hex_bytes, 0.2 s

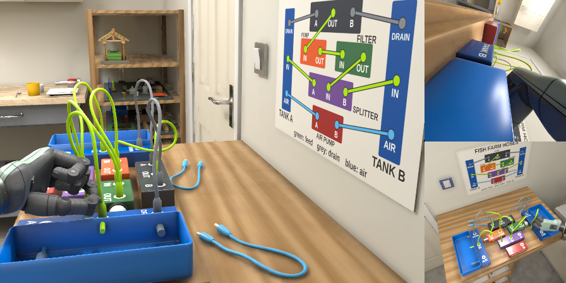R -180 273 696, 91 30 29, -22 -26 94, 0, tips 22 47 130, 25 64 132, 8 54 75, -14 52 67. Base. Camera 371, 0 25 97, 100 0 0

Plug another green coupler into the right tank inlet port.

8367F9815800800800FF3800800800800800800800800800800800800800800800
